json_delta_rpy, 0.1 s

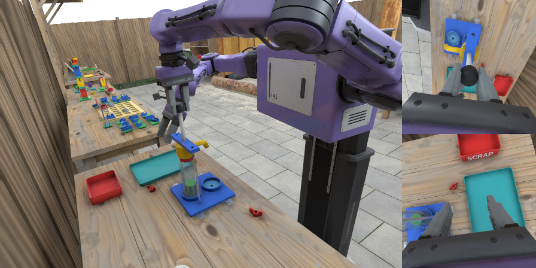R 483 -258 170, 56 8 -82, 15 -99 0, 66. L 455 -75 328, -1 0 -100, 99 14 -1, 31. Base. Camera 616 547 525, -30 -86 -41, -92 37 -10

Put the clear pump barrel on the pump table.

{"left": {"position": {"x": -13.2, "y": -0.7, "z": 0.2}, "grip": 0.00}}
